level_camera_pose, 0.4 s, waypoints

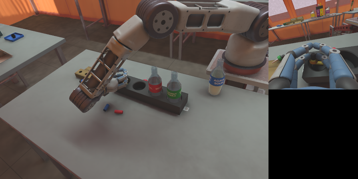R -121 502 689, 49 23 84, 83 17 -53, 0, tips 19 -7 146, 18 7 146, -18 14 146, -18 -15 146. Base. Camera 582, -9 66 75, 99 13 0
R470625422549523584583517447000t500500500i500500500m500500500r500500500 B500500500

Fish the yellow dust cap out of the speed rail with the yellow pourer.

R471617422551528581581517443000t500502499i500497498m500496498r500505498
